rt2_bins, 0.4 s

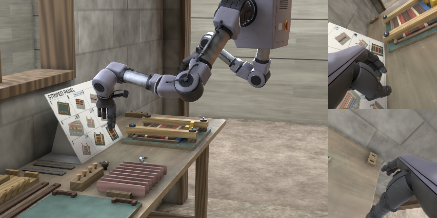R 480 -339 237, 0 0 -100, 100 0 0, 96, tips 15 -12 123, 26 105 124, 5 106 125, -16 106 122, -40 102 103. L 478 404 126, 0 0 -100, -49 87 0, 30, tips 15 -24 125, 22 -69 125, 5 -69 125, -11 -40 66, -27 -38 59. Base. Camera -613 2029 597, 46 -87 -20, -88 -47 1

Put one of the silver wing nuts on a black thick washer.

0 128 128 128 128 128 128 0 128 128 128 128 128 128 128 128 128 128 128 128 128 128 128 112 206 119 127 129 156 175 128 128 128 128 128 128 128 128 128 128 128 128 128 128 128 128 128 128
